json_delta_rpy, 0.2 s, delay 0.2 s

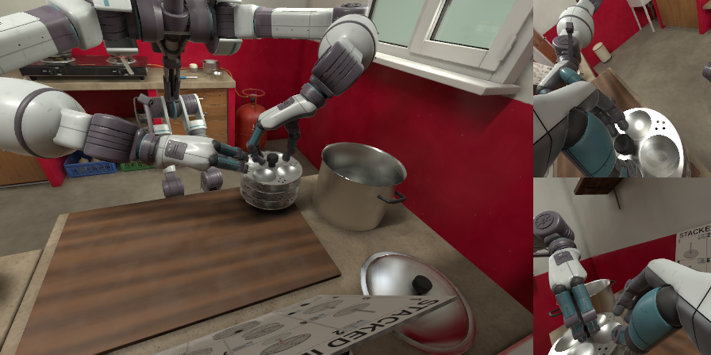R 721 -34 174, -10 84 -54, 90 31 31, 14, tips 21 41 153, 34 75 155, 9 75 155. L 704 83 157, 0 2 -100, 32 95 2, 48, tips 21 -24 153, 34 -92 154, 9 -92 154. Base. Camera 1163 -236 480, -68 45 -58, 50 86 8

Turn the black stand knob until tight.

{"left": {"rotation": {"roll": -0.1, "pitch": 0.1, "yaw": 13.0}}}
